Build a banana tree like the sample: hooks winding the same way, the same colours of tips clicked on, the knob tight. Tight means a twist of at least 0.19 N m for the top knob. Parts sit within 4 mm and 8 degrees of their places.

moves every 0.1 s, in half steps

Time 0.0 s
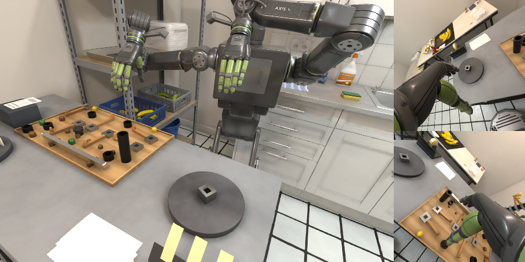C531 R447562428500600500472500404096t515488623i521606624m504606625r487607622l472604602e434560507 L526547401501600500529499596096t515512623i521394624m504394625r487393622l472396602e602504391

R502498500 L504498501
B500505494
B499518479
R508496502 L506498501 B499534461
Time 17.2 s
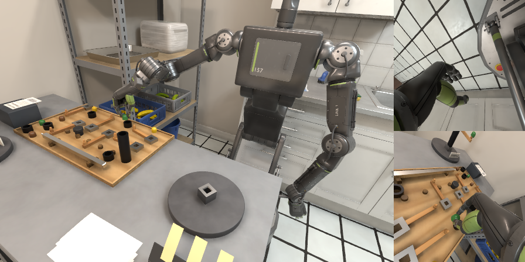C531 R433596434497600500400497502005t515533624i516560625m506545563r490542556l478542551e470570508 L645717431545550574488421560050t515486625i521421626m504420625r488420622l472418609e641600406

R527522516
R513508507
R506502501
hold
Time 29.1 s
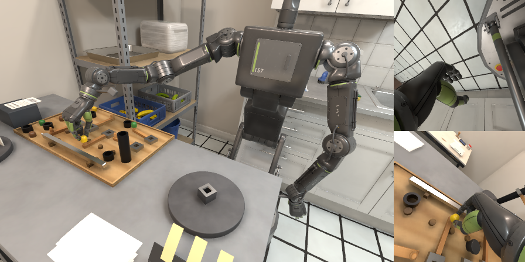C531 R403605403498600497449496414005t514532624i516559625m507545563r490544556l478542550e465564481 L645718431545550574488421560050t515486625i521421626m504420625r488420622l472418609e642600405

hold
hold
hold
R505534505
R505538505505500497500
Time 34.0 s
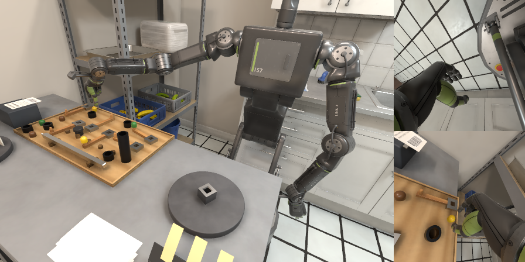C531 R379607479499600501431499572020t515522624i515571625m506543574r490540566l478539559e463559501 L645717431545550574488421560050t515486625i521421626m504420625r488420622l472418609e642600406

R500534500
R502522500
R502512500t500504501i499495500
R502506500
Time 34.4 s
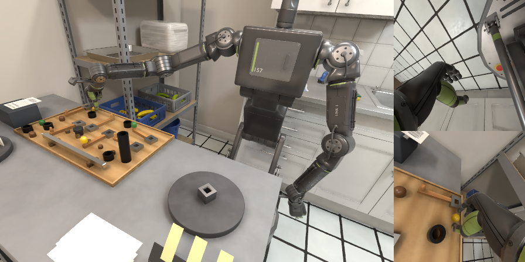C531 R379612479499600501431499572017t515524624i515569626m506543574r490540566l478539559e464561500 L645717431545550574488421560050t515486625i521421626m504420625r488420622l472418609e642600406

Rt500504500i500495500
Rt500506500i500494500
Ri501494500
Rt500505500i501494500
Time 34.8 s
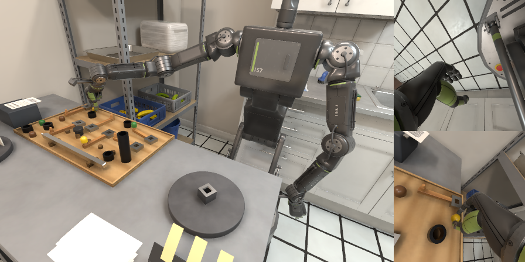C531 R379613479499600501431499572008t515529625i515563626m506543574r490540566l478539559e464562499 L645717431545550574488421560050t515486625i521421626m504420625r488420622l472418609e642600406

Rt500505500i501494500
Rt501513496i502487496m500500499r500501499l500500499
Rt503527489i504474488m500500497r500500497l501500497
Rt505537482i507465480
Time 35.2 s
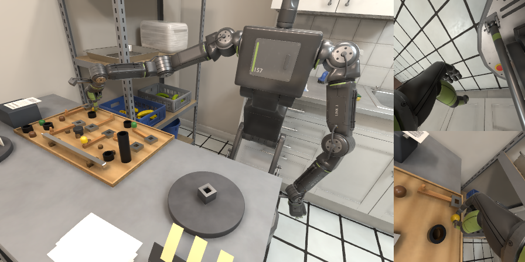C531 R379612479499600501431498572005t514532624i519560626m506543572r490540564l479539557e464562499 L645717431545550574488421560050t515486625i521421626m504420625r488420622l472418609e642600406

Rm500500497r500500497l501501497
Rt507536483i504465481m500500497r500500497l501500498
R504492501t509537482i506466481m500500497r500500497l500500498
R504484501m500500497r500500497l500500498
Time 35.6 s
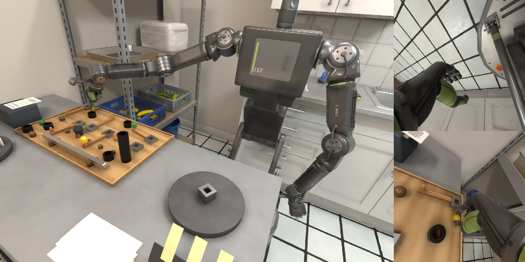C531 R379612479499600501431499572004t513532624i516559625m506543568r491540560l479540555e464562500 L645717431545549574488421560050t515486625i521421626m504420625r488420622l472418609e641600406

R504468499
R507456493500496500500m500500497r500501497l500501498
R519450479500488500500
R532454466500482502500
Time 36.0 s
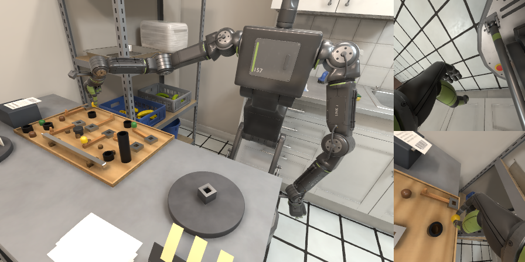C531 R381603476499600501427498568004t514532624i516559625m506543565r491541557l479541552e464560503 L645717431545549574488421560050t515486625i521421626m504420625r488420622l472418609e641600406

R546468446500472500500t508537482i507466482m500501498r499501499l500501499e503494533
R556482434500464500500
R567492424500460500500
R570496418500458500500m500501499r500501499l500501499
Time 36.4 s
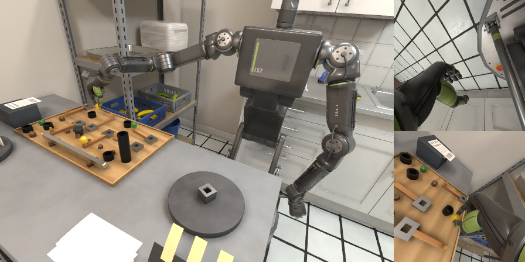C531 R392600464498600501413497549005t515532624i516560625m506544564r490541557l478541552e465560509 L645717431545550574488421560050t515486625i521421626m504420625r488420622l472418609e642600406

R570498418500458500500
R570500418500458500500
R570500418500456498500
R570500416498456498500
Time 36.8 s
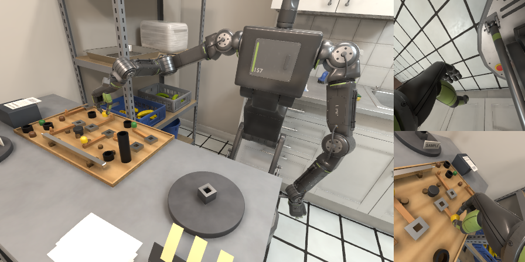C531 R409600444497600501401497515005t516532624i516560625m507545563r490542556l478542551e467563510 L645717431545550574488421560050t515486625i521421626m504420625r488420622l472418609e642600406

R570498418498458500500
R568498420498458500500e502512482
R562498427500462500500e500510480
R553498440500468500500
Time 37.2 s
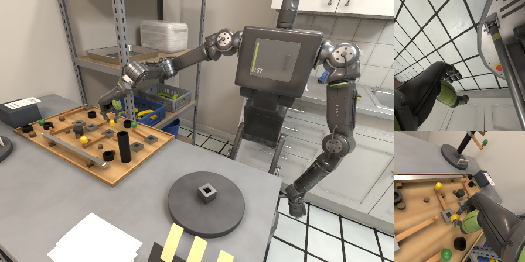C531 R421601429497600500401497488005t516532624i516560625m507545563r490542556l478542551e467566505 L645717431545550574488421560050t515486625i521421626m504420625r488420622l472418609e642600406

R539498457498476500500
R524498472498486500500
R513498488500494500500
R505496497500498500500
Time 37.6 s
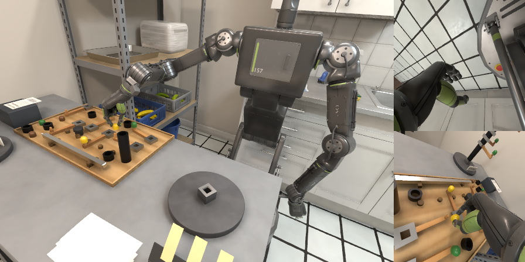C531 R427601422497600500403497476005t516532624i516560625m507545563r490542556l478542551e468567503 L645717431545549574488421560050t515486625i521421626m504420625r488420622l472418609e642600406

R502496500
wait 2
R503500495
R502502488
R503504484
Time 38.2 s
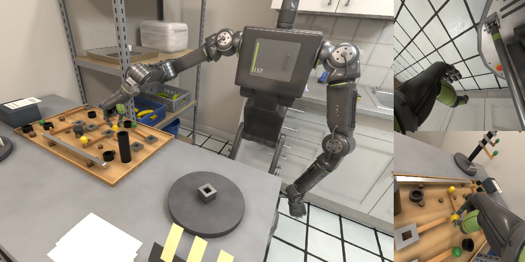C531 R427601420498600499403497476005t516532624i516560625m507545563r490542556l478542551e468568501 L645717431545550574488421560050t515486625i521421626m504420625r488420622l472418609e642600406

R503504484
R504504489
R503500495
hold
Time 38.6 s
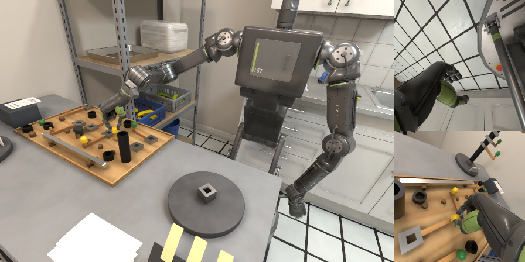C531 R427603418498600499403498476005t516532624i516560625m507545563r490542556l478542551e468569499 L645717431545549574488421560050t515486625i521421626m504420625r488420622l472418609e642600406

hold
R502498500
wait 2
R502500502
R502504502
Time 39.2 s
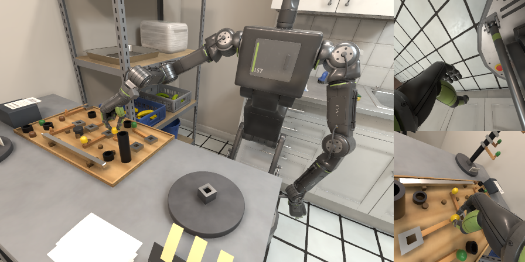C531 R427603418498600499403497476005t516532624i516560625m507545563r490542556l478542551e468569498 L645717431545549574488421560050t515486625i521421626m504420625r488420622l472418609e642600406

R502508502
R502510500
R502514500
R502520502
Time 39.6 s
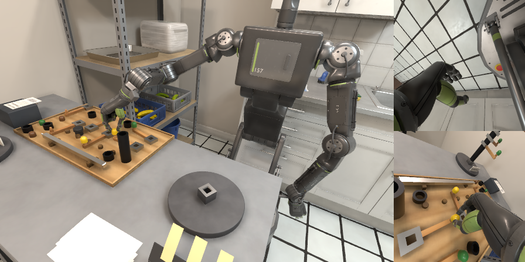C531 R427605418497600499403497476005t516532624i516560625m507545563r490542556l478542551e469570499 L645717431545550574488421560050t515486625i521421626m504420625r488420622l472418609e642600406

R504526503
R502530500
R502532500
R504534501t504536482i508465480r500501500
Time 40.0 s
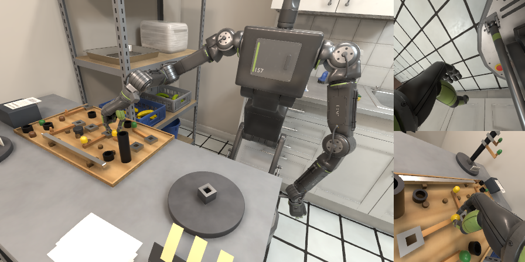C531 R427606418496600498403496476005t516532624i516560625m507545563r490542556l478542551e469571499 L646718431545550574488421560050t515486625i521421626m504420625r488420622l472418609e642600406

hold
hold
hold
R502524502t503528488i505472487
R504514503t501510497i502490497
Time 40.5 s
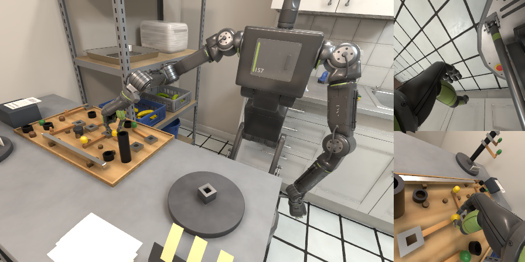C531 R427606418496600498403496476005t516533624i516561625m506545563r490543556l478542551e469571499 L646718432545550574488421560050t515486625i521421626m504420625r488420622l472418609e642600406

R502506500t500499500i500501500
R502500500t500497500i499503500
R502498500t500495500i499504500
R502494500t500497500i500502500m500500502r500499502l500499501
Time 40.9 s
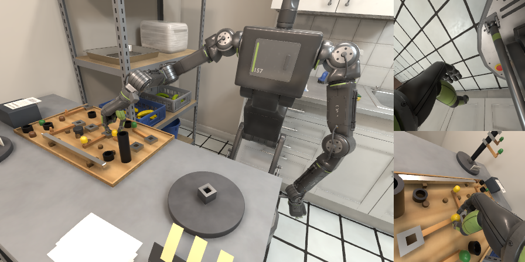C531 R427606418498600499403498476012t516528624i515565626m507545563r490543556l478542551e469571499 L645717431545549574488421560050t515486625i521421626m504420625r488420622l472418609e642600406

R504486501t500492500i500507500m500498503r500498503l501498503
R504476501m500499503r500498506l501497504
R502466500t500496501m500499506r500499505l500499504
R502462502m500500506l500499502
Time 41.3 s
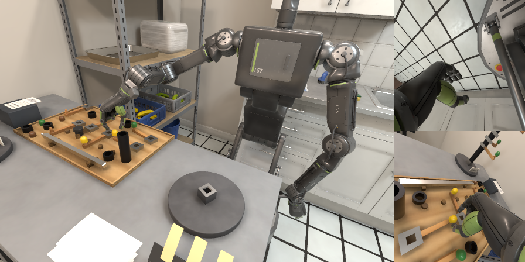C531 R427601418497600499403497476020t516522624i515571626m507544568r490541562l478540555e468570498 L645717431545549574488421560050t515486625i521421626m504420625r488420622l472418609e642600405

R502466502m500500506r500500502l500500502
R502472500m500500502r500500502
R502482500m500500502r500500502l500500502
Rm500500502r500500502
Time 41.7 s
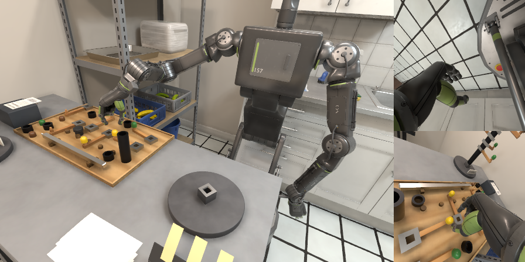C531 R427597418497600499403497476020t516522625i515571626m507543573r490541564l478539557e467568498 L645717431545549574488421560050t515486625i521421626m504420625r488420622l472418609e642600406

Rr500500502l500500502
hold
Rl501500501 B500499501
B503493510
B508482527
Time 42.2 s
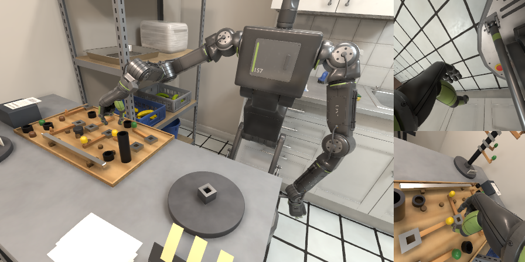C531 R427596417497600499403497475020t516522625i515571626m507544574r490541566l479539559e466568497 L645718432544550575487421560050t515486625i521421626m504420625r488420622l472418609e641600406

B513469545
B517460557
R489506502 B519457561
B518459558
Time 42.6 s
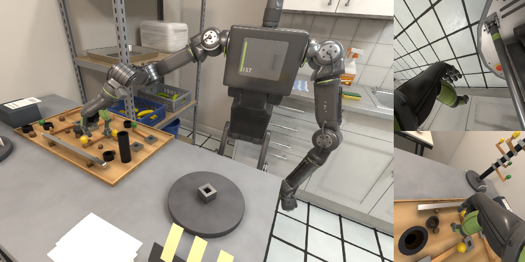C531 R420597393498600499408497460020t516522625i515571626m507544574r490541566l479539559e447568478 L633717442532550581478421557050t515486625i521421626m504420625r488420622l472418609e634600416

B515466549
B510477534
B505491515
hold
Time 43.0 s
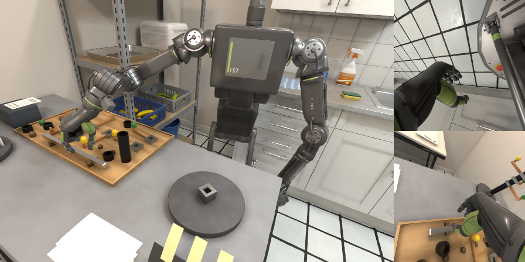C531 R417598375498600499413498451020t516522625i515571626m507544574r490541566l479539559e435568463 L624717448523549584472421554050t515486625i521421626m504420625r488420622l472418609e629600422

hold
hold
hold
hold
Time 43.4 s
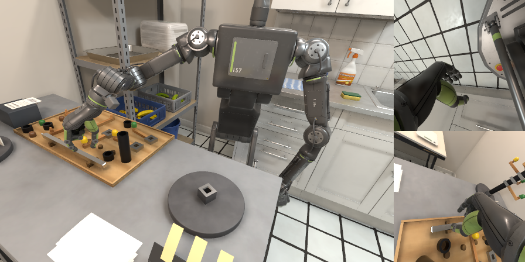C531 R419596376497600499413497451020t516522625i515571626m507544574r490541566l479539559e436568464 L626718448523550584472421554050t515486625i521421626m504420625r488420622l472418609e629600422

hold
hold
hold
R493496507500502500500
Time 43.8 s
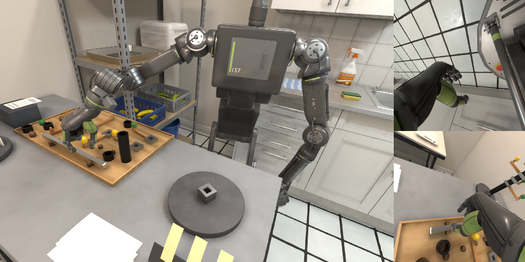C531 R418597376498600499413497451020t516522625i515571626m507544574r490541566l479539559e436568464 L625717447523550584472421554050t515486625i521421626m504420625r488420622l472418609e629600422

R475498511500506500500
R453498519500512500500
R435498527500516500500
R417496534500520500500
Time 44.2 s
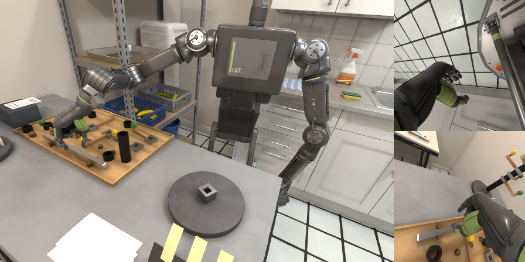C531 R409597379498600499409498458020t516522625i515571626m507544574r490541566l479539559e435566466 L625717448523549584472421554050t515486625i521421626m504420625r488420622l472418609e629600422

R406496538500522502500
R404496539500522502500
R402496539500524502500
R404498539500524500500
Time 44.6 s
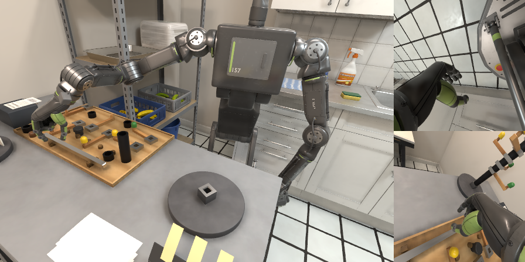C531 R390597386498600499404498471020t516522625i515571626m507544574r490541566l479539559e433563468 L625717448523550584472421554050t515486625i521421626m504420625r488420622l472418609e629600422

R407498544500524500500
R414498552500524502500
R424498562500522502500e489480512
R433500576500522502500e488478528
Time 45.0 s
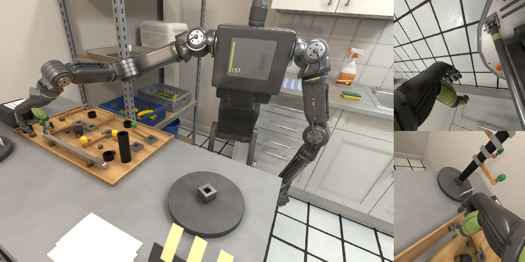C531 R370598396498600500401498489020t516522625i515571626m507544574r490541566l479539559e431559468 L625717448523549584472421554050t515486625i521421626m504420625r488420622l472418609e629600422

R441502586500524502500
R447502591500524502500
R448502593502524502500
R448502591502524500500
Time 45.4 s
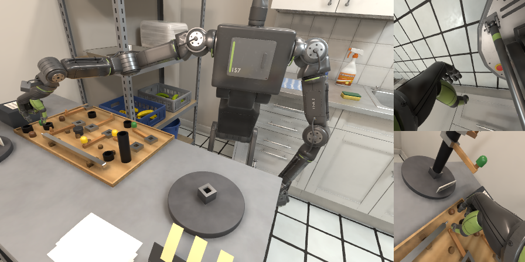C531 R355599418498600500400498509020t516522625i515571626m507544574r490541566l479539559e429555476 L625717448523550584472421554050t515486625i521421626m504420625r488420622l472418609e629600422

R449502590500522500500
R457502581500520500500
R463500570500518502500
R473500550500514502500
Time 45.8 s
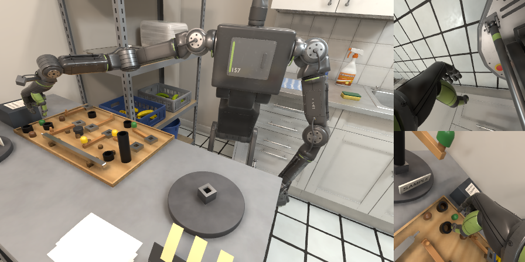C531 R346600433498600500403498523020t516522625i515571626m507544574r490541566l479539559e428552480 L625717448523550584472421554050t515486625i521421626m504420625r488420622l472418609e629600422

R485498532502508500500
R495498515502504500500
hold
hold
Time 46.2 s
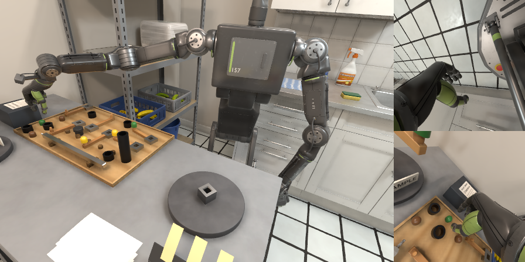C531 R342600439498600501404498528020t516522625i515571626m507544574r490541566l479539559e428552480 L625717448523550584472421554050t515486625i521421626m504420625r488420622l472418609e629600422

hold
hold
R502504502
R500514502
R498528502
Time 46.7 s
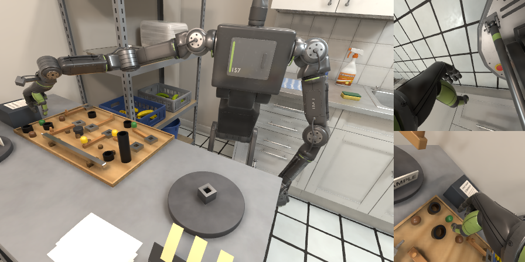C531 R342603439498600501404497528020t516522625i515571626m507544574r490541566l479539559e428552480 L625717448523550584472421554050t515486625i521421626m504420625r488420622l472418609e629600422

R498536500
R498540500
R498534502
R500524502
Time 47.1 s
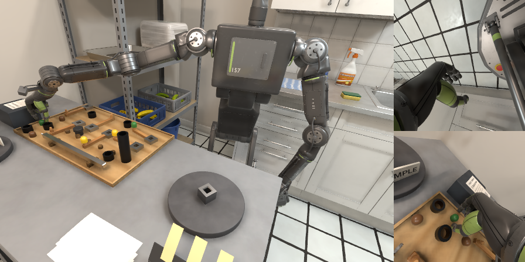C531 R341611439498600501404498528020t516522625i515571626m507544574r490541566l479539559e429556476 L625717448523550584472421554050t515486625i521421626m504420625r488420622l472418609e629600422

R502512502t500507500i500495500
R502506500
Ri500494500
Rt500506500i500494500
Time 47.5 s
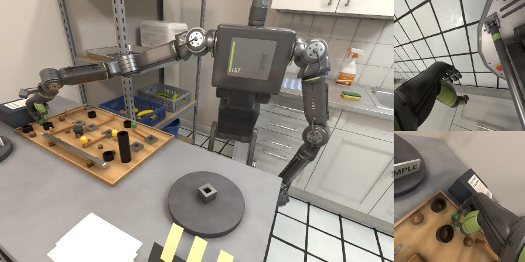C531 R341613439498600501404497528011t516529625i515566626m507544574r490541566l479539559e430557475 L625717448523550584472421554050t515486625i521421626m504420625r488420622l472418609e629600422

Ri500494500
Rt499506500i500494500
Rt501513495i502486495m500500499r500500499
Rt503527488i505474488m500500497r500500497l500500497
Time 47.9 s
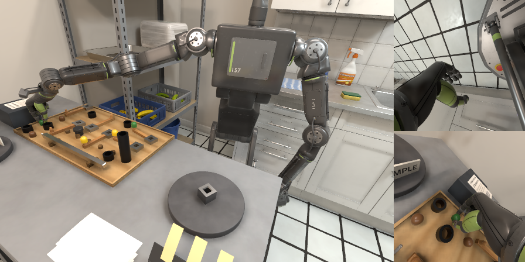C531 R341613439498600501404497528006t515531625i515562626m507544573r490541566l479539559e430557475 L625717448523550584472421554050t515486625i521421626m504420625r488420622l472418609e629600422

Rt504537481i507465481
Rm500500497r500500497
Rm500500497r500500497l501501498
Ri507466482m500500497l501501498
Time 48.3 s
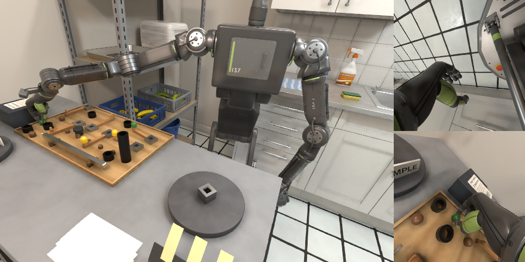C531 R341613439498600501404497528005t515533624i516561625m507544569r490541562l479540555e430557475 L625717448523550584472421554050t515486625i521421626m504420625r488420622l472418609e629600422

R502492500m500500497r500500497l501501498
R502484500m500500497r500500497l500500498
R504468499
R509458496m500500497r499501497l500500498
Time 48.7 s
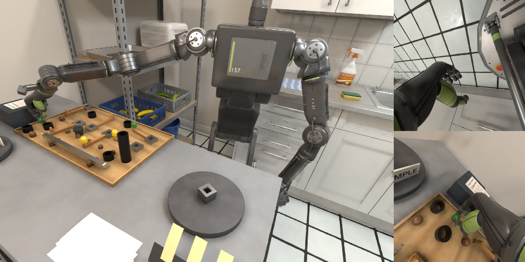C531 R341609439498600501404497528005t515533624i515561625m507544566r491540559l479540553e429556476 L625717448523550584472421554050t515486625i521421626m504420625r488420622l472418609e629600422

R519452488500506500500
R532454476498512500500
R549466459498518500500m500501498r500501499l500501499
R561480449500522500500
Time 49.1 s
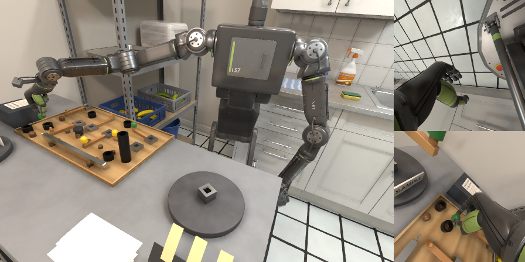C531 R347601434497600500407498536005t515533624i515561625m507544564r490541557l479541552e429554477 L625717448523550584472421555050t515486625i521421626m504420625r488420622l472418609e629600422

R564492446500524498500e506514471
R557496451500522498500t505536482r500501499
R544498464500516500500
R529498479500510500500
